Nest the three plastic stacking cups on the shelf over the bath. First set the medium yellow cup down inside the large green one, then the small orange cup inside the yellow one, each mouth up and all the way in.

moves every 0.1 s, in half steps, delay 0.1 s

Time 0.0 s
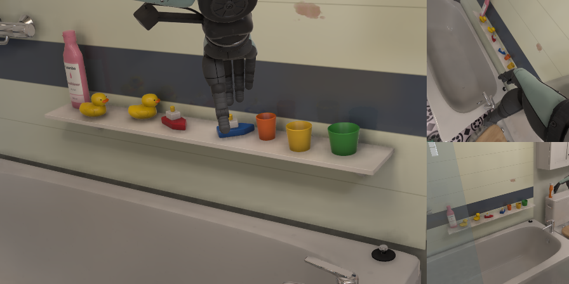C522 R497589491500600500498500600096t515488623i521606624m504606625r487607622l472604602e416510430

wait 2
Ri501500500r500489501l500498501
Ri502500500m501500500r500458494l502476507
Rm502500500r502437467l506446496
Rm502500500r503451448l507440468
Ri501500500r502479458l505464455
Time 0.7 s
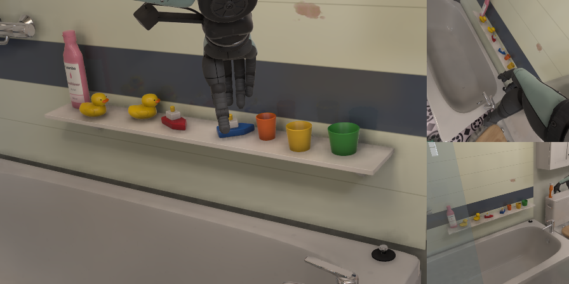C522 R497589491500600500498500600096t515488623i523605624m505606625r488560612l474575609e416510430

Rl501490466
hold
Rt500501500i500499500m500499500r500501495l500501494
R501502506t500512501i500485501m500488500
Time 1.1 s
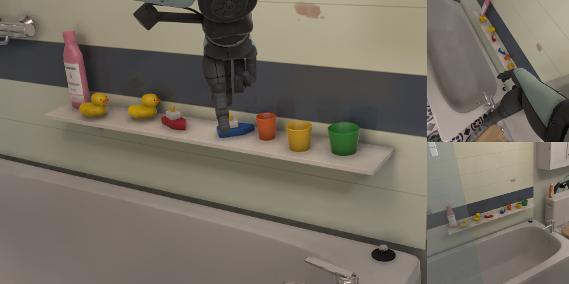C522 R497589491500600500498500600096t515488623i524605624m506606625r490539570l478538563e416510430

R504504515502502500500t500512501i500485501
R511510534504506499500t500514501i500488500m500488500
R515518553506512499500t500513500i500489500m500488500
R524526577507516497500t500513500i500488500m500488500
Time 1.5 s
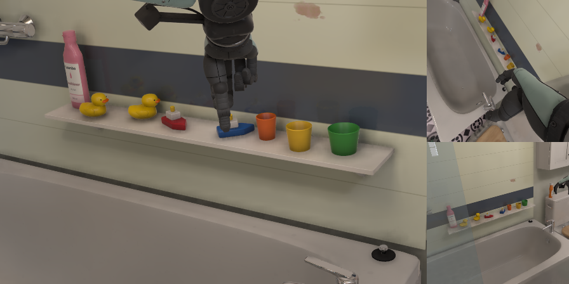C522 R497590492500600501499499600076t515501624i524590625m506594625r490540566l478539560e417510431

R528534600509520497500t500513500i500488500m500488500
R533538617511522496500t500511500i500488500m500488500
R538542628513524494500t500510500i500488500m500488500
R539542634515526494500t500509500i500495500m500489500
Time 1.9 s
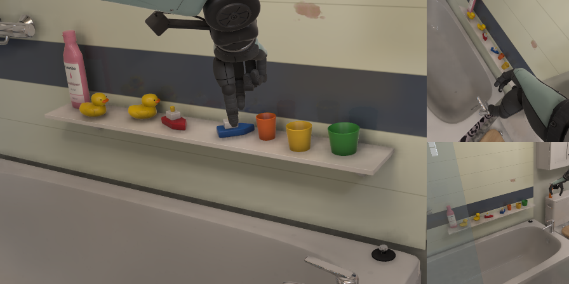C522 R501594507501600505508495600044t515517625i524575626m506578625r490540566l478539560e422512435

R540544636515526494500t500503500i500496500m500495500
R540544638515528494500t500503500m500496500
R540544638515528494500t500502499m500498499
R538544638513528494500t501509498i499495499m500495498r500500498l500500498
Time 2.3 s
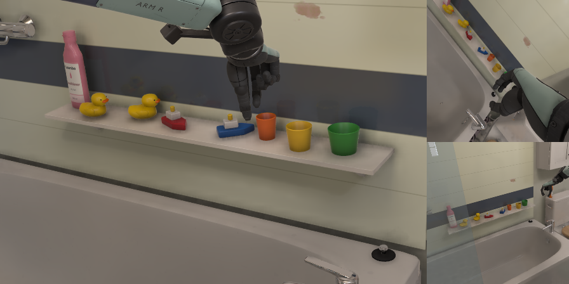C522 R508601528505599512522487597029t515524625i524567626m506568626r490540566l478539560e430517444

R540544636513526494500t500503499i500498499m500498499r500500499l501500500
R540546636515526494500t500506499i500497499m500497499r500500498l501500499
R540548636515526494500t499497501i501503500m500502501r500500501l500500501
R540550636515528494500i500503501
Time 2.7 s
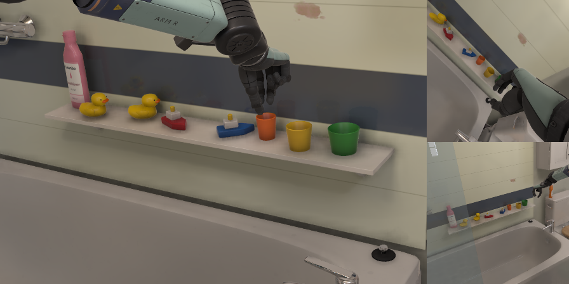C522 R514608550510598517535480591019t515530623i523564625m506564624r490540565l479539559e437525457

R540550636515528494500l500500501
R542552635515528494500
R543554631513528492500
R542554623513524494500
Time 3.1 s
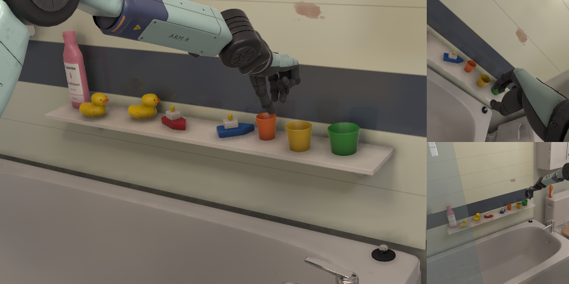C522 R521616571515596523548473583024t515527624i523567626m506566625r490540566l479539560e440537474

R538552612511520494500
R535548595509514495500
R530544578
R523538557
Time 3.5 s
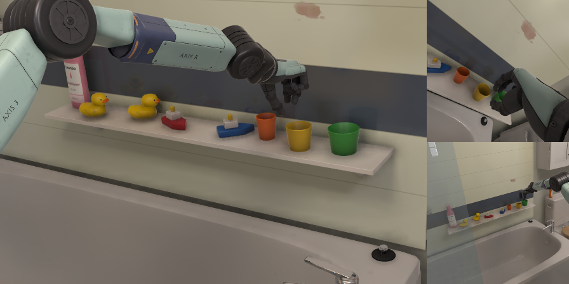C522 R528624590520594527557467575025t515527624i523567626m506566625r490540566l479539560e439554490

R516530539
R511520522
hold
R503504505
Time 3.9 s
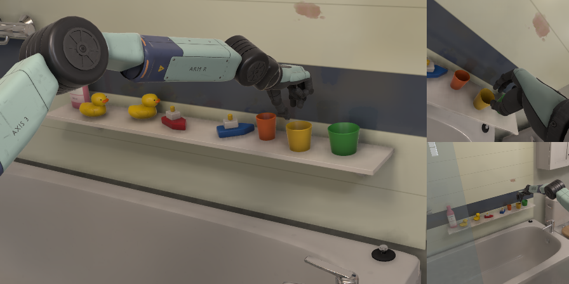C522 R531630597521594527557465574025t515527624i523567626m506566625r490540566l479539560e440566496

hold
hold
hold
R500508500
R500518500
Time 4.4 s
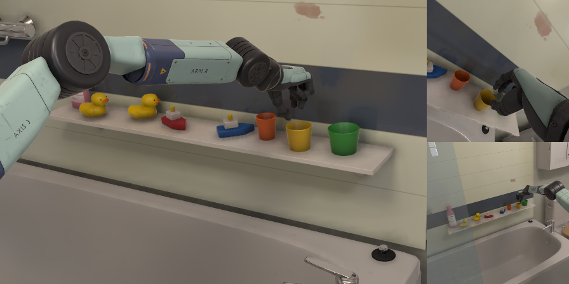C522 R531630598521594527557465574025t515527624i523567626m506566625r490540566l479539560e441567497

R498534498
R498544498
R498548498
R498544498
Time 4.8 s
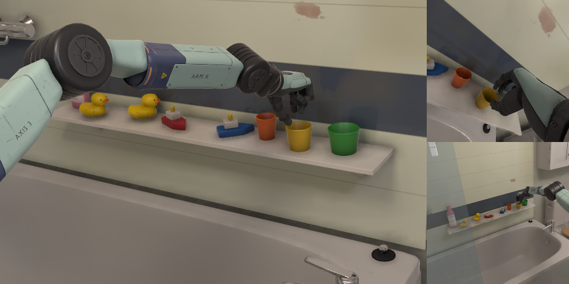C522 R531634598522594527557465574025t515527624i523567626m506566625r490540566l479539560e441568497

R498532498
R498522500
hold
R500506500
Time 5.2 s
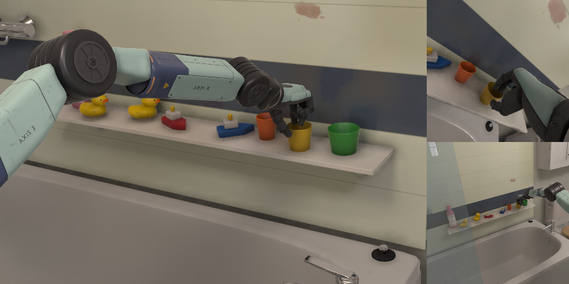C522 R531640598521594527557465574025t515527624i523567626m506566625r490540566l479539560e443570497

hold
hold
R500502500t500505500i500495500m500496500
hold
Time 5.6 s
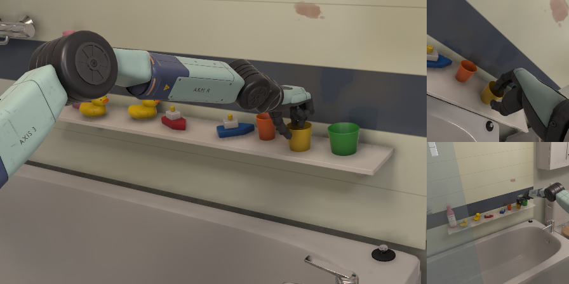C522 R531641598521594527557465574024t515527624i523567626m506566625r490540566l479539560e443571497

Rt500505500i500494500m500496500
Rt500504500i500494500m500496500
Rt500503500i500494500m500496500
Rt500504500i500494499m500496500
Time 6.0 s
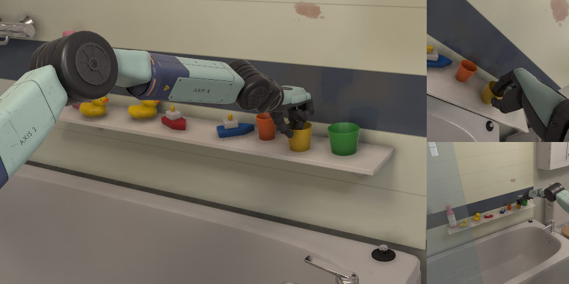C522 R531641598521594527557465574011t515533624i524559626m506561625r490540566l479539560e443571497

Rt500504500i500494499m500496500
Rt500504500i500495500m500496500
Rt500504500i500496500m500495500
Rt500499500i500501500m500498500
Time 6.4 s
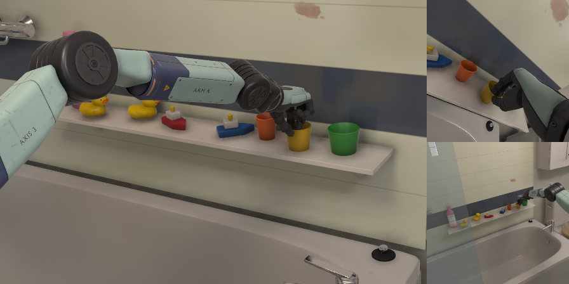C522 R531641598521594528557465574002t515537624i524553626m506556625r490540566l479539560e443571497

R500502500t501504499i499498499m500499499
Rt501509497i499496498m500498498r500500497l500500498
Rt501512496i499494498m500496498l501500497
Rm500496498r500500497
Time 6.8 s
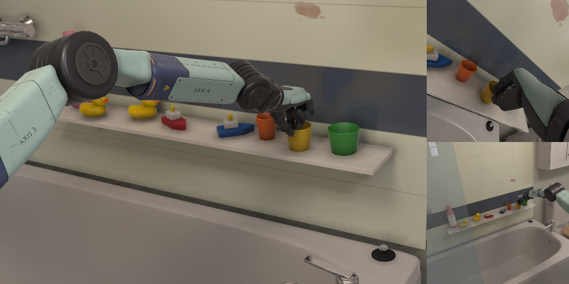C522 R531641598521594527557465574000t515538624i524552625m506555625r490540564l478539558e443571497

R502492500m500495498r500500497l501501497
R500482500i498494498r500500497
R500464500r500500497l500500498
R500446500r500501497l500500498
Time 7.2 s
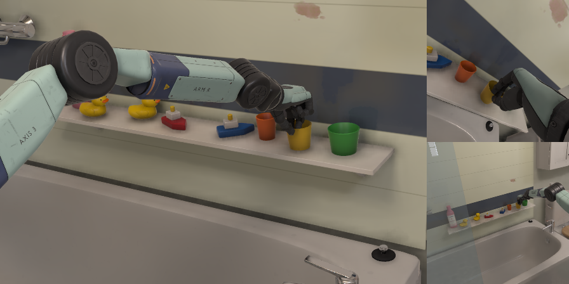C522 R531640598521594527557465574000t515539624i524552625m507554625r490540561l479540555e443570497

R509424497500502500500
R519412495500504500500r500501498l500501498
R547424484500508500500
R573448474500510500500r500501498l500501498
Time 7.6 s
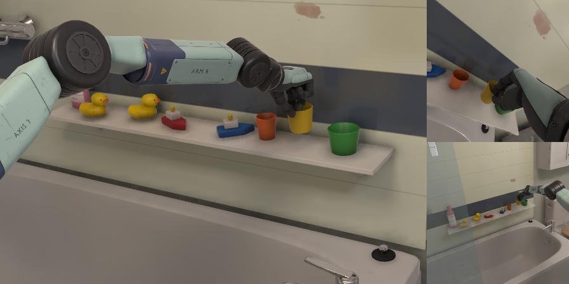C522 R532629597522594527558465573000t515539624i523552625m507554625r490541558l478540553e441567496

R590476468500512500500
R588496468500510500500
R575506474500508500500r499501499l500501500
R560508478500508500500
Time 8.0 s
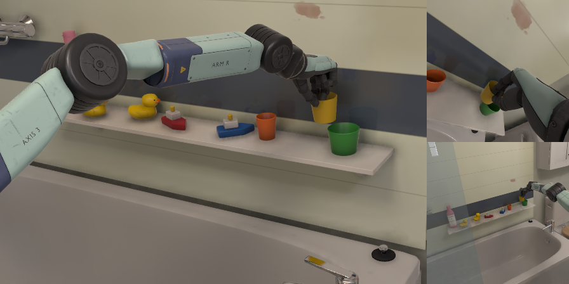C522 R545624592523594526562465570000t515539624i523552625m507554625r490542556l478541551e447572495

R545506485
R532504489500504500500
hold
hold
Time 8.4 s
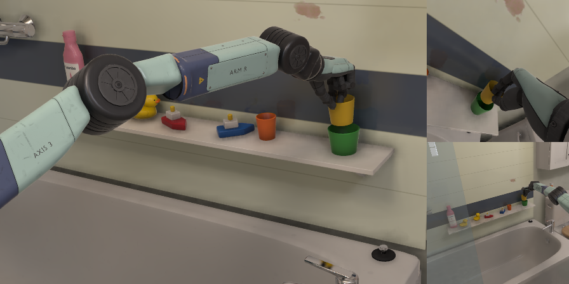C522 R553625590524594525565466568000t515539624i523552625m507554625r490543556l478542551e453580493

hold
R500500500
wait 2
R500506500
R500516500
R500532500502500502500
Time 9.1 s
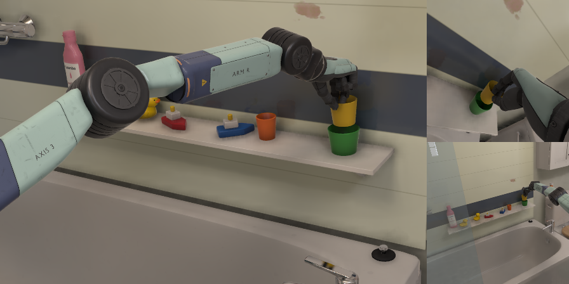C522 R553625590524594525565466568000t515539624i523552625m507554625r490543556l478542551e454582492

R500542498501500504500
R502546498
R503544496499500504500
R502538498
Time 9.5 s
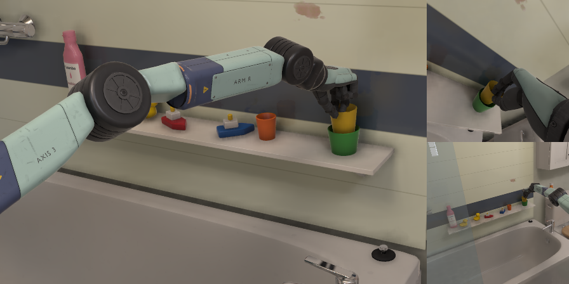C522 R553631589522594525565466568000t515539624i523552625m507554625r490543556l478542551e455584492

R500530498
R500524498
R500516500
hold
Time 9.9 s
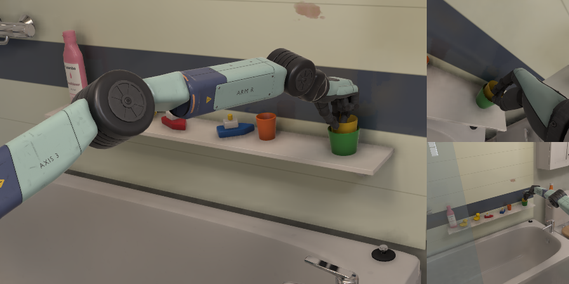C522 R554636589521594525566467568000t515539624i523552625m507554625r490543556l478542551e455586492

hold
hold
hold
Rt501505498i500497499m499498499
Rt500501500i500499500m500499500
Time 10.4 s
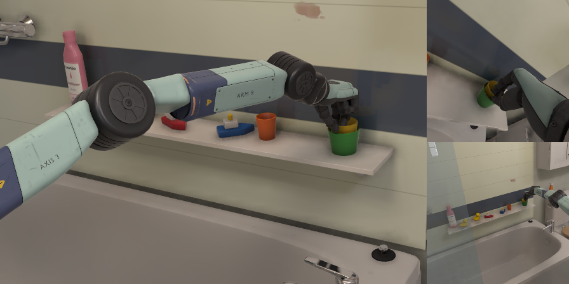C522 R554637589521594525566467568000t515539624i523552625m507554625r490543556l478542551e456587493

R500500500502500498500t500498500i500502500m500502500
Rt500496500i500505500m501504500
Rt500490500i500515500m500511500r500499502l500499501
R498500500t500489500i500514500m500510500r501497503l501498505
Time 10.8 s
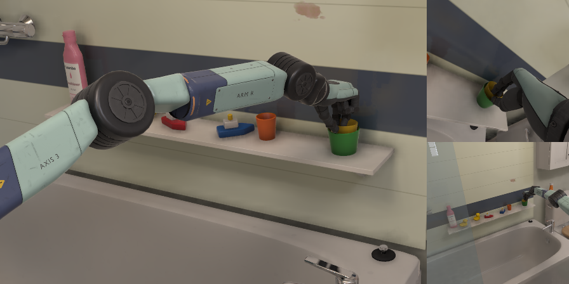C522 R554637589522594526565466568004t515536624i524554626m507556625r490543556l478542551e455586493

R498492500t500494500i500509500r500498506l500499503
R498480500i500502500r500499504l501498503
R493464505l501498503
R484452512r500500502
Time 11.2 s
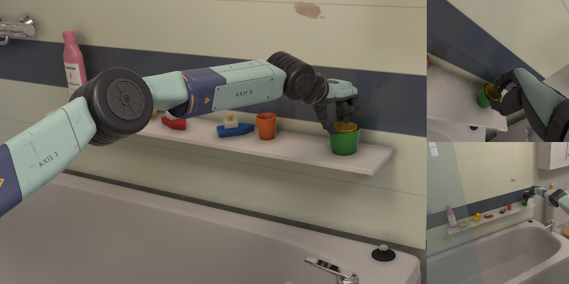C522 R554636589522594526565466568025t515527624i524567626m507566625r490540561l478540555e455585493

R458452532500496500500r500500502e471474517
R433462550498490500500r500500502l500500502e457472525
R410484566498486500500r500500502
R396498576498484498500r500500502
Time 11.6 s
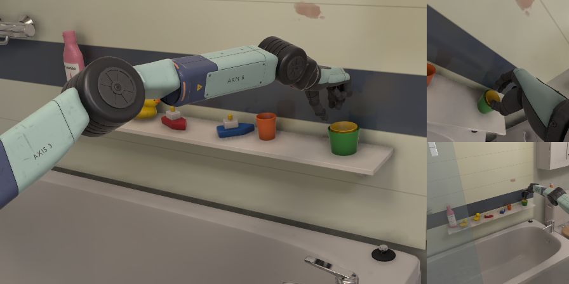C522 R549629593521594526564466569025t515527624i524567626m507566625r490540564l479538558e451581495

R392510579498482498500
R394514580498482498500
R403514571498484500500
R412512564500486500500
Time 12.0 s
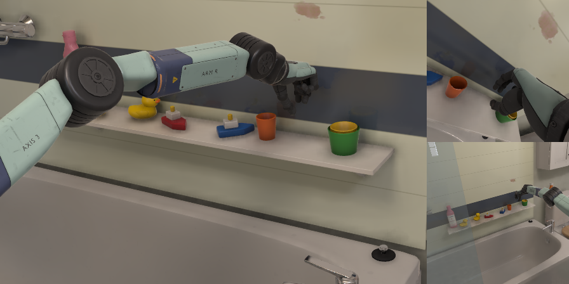C522 R532630605520594527557466575025t515527624i524567626m507566625r490540565l478538559e443579500

R426510553500488500500
R440510543500490500500
R456506531
R472506522500496500500
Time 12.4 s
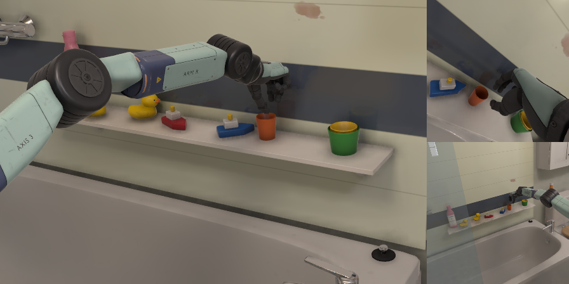C522 R519631614518594528551466579025t515527624i524567626m507566625r490540565l478538559e438580503

R484502513
hold
hold
hold
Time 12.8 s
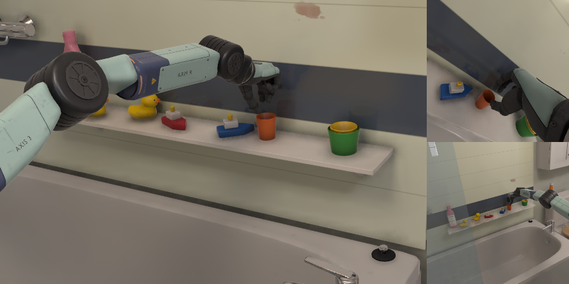C522 R515632617518594529550466580025t515527624i524567626m507566625r490540565l478538559e437581504

hold
R500506500
R500514500
R500528500
R500538500
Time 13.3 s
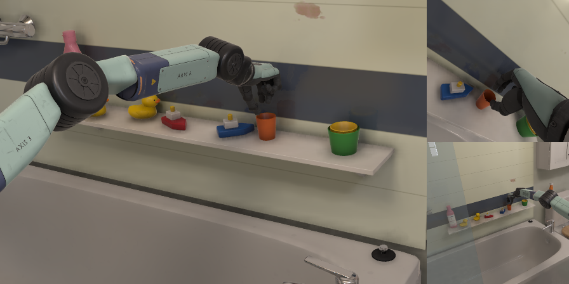C522 R515633617518594529550466580025t515527624i524567626m507566625r490540565l478538559e437581504

R500540500
R500538498
R500528500
R500520500
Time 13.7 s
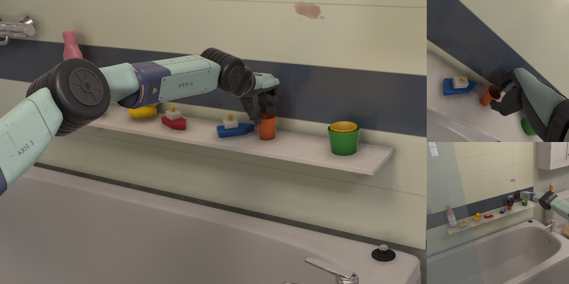C522 R515639617518594529550466580025t515527624i524567626m507566625r490540565l478538559e437584504

hold
hold
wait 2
Rt500505500i500494500m499496500
hold
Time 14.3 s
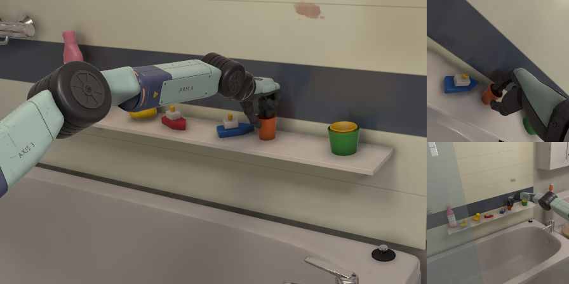C522 R515641617518594529550466580025t515527624i524567626m507566625r490540565l478538559e437585505

Ri500494499m500496500
Rt500504500i500494499m500496500
Rt500504500i500495500m500496500
Rt500504500i500496500m500496500
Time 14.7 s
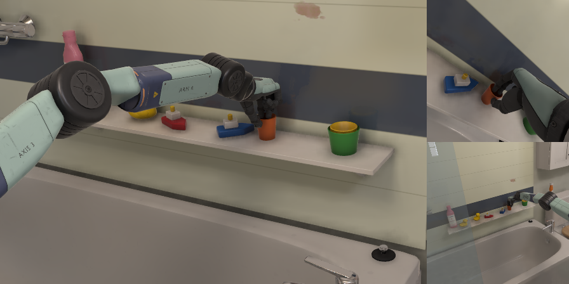C522 R515641617518594529550466580013t515532624i524559625m506561625r490540565l478538559e437585505

Rt500504500i500496500m500496500
Rt500504500i500495500m500496500
Ri500495500m500495500
Rt500502499i499499499m500499499
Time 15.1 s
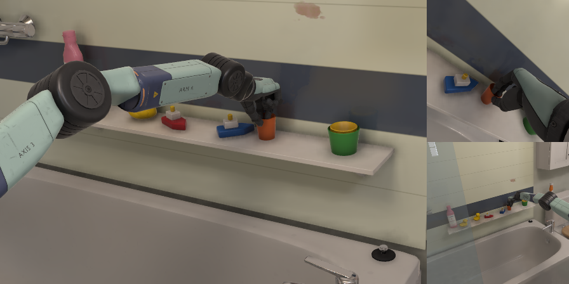C522 R515641617518594529550466580004t515536625i524554626m506557625r490540565l478538559e437585505

Rt501507497i499498498m500499498r500501499l501501499
Rt501512496i499497498m500497498r500500497l501501498
R500496500t501512496i499496498r500500497l501501497
R500488500t501510497i499495498m499495498r500500497
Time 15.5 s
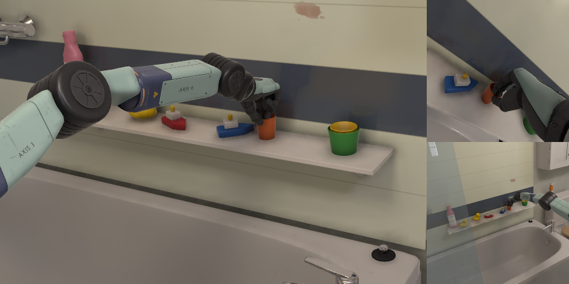C522 R515641617518594529550466580002t515538624i524554625m506556625r490540564l479539558e437585505

R500472500r500500497l500500498
R500452500r500500497l500500498
R505432497m500496498r500500497l500500498
R512412492
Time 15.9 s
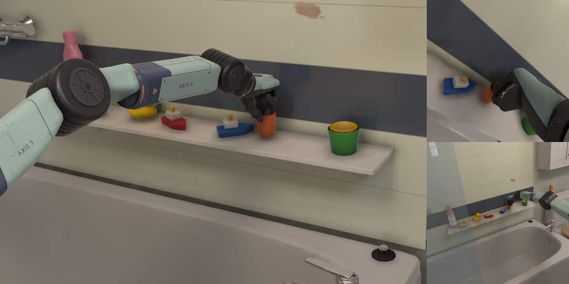C522 R515638617518594529550466580001t515538624i524553625m506555625r490540560l479540555e437583504

R534416477500502500500r500501498l500501498
R562430458500506498500
R589460440500512498500
R605484428502516498500r500501498l500501499
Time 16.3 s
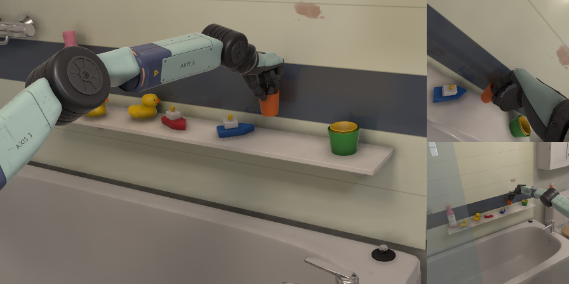C522 R519625615518594529551466579001t515538624i524553625m506555625r490541558l478540553e439578502

R608498425502518498500
R608504425502518498500
R601506430502516498500r499502499l500501499
R591506438502514498500
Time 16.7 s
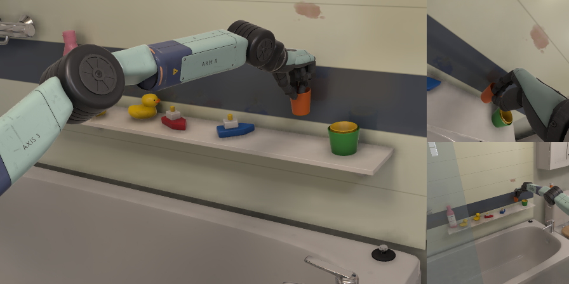C522 R536623603522594528557465574001t515538624i524553625m506555625r490542556l478541552e445577498

R578504448502512498500
R564504456500512498500
R548504465
R535502475500506498500
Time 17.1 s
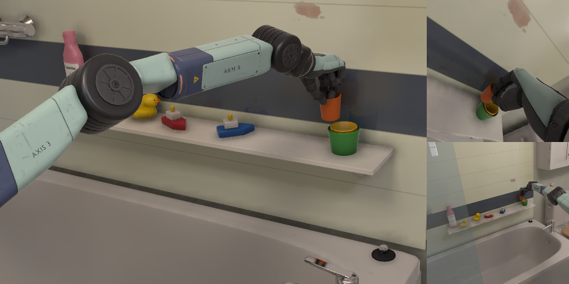C522 R550624594524593527562464569001t515538624i524553625m506555625r490543556l478542551e452581494

R523500486
hold
R505500497500502500500
hold
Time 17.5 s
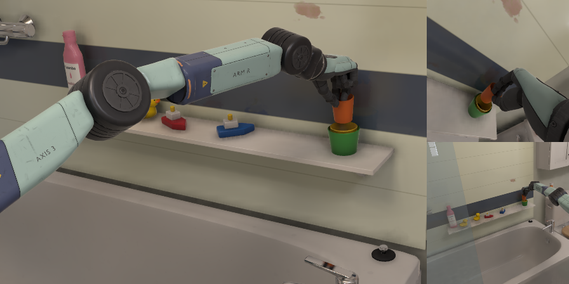C522 R554624591526593527564463568001t515538624i524553625m506555625r490543556l478542551e455583492

hold
hold
R500508500498500502500
R498516500
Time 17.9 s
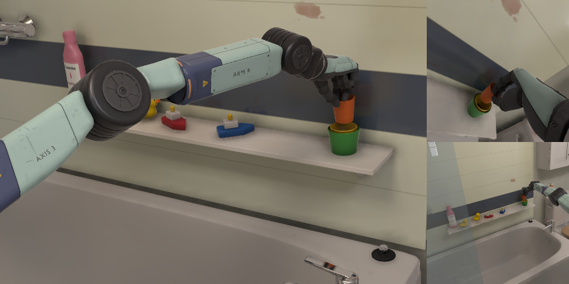C522 R555624590526593526564463567001t515538624i524553625m506555625r490543556l478542551e455583492

R498532500494500501500
R496540497492500501500
R496546497
R497544495
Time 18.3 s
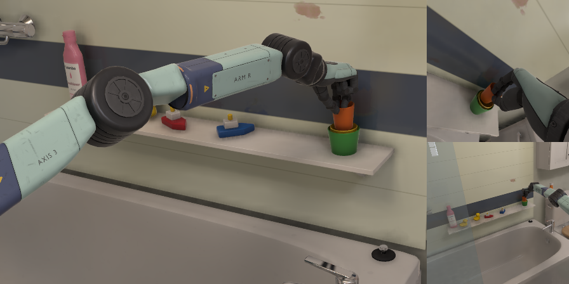C522 R554629590525594523564466568001t515538624i524553625m506555625r490543556l478542551e455585493

R498538498498500498500
R498532498
R498522500
R498516498
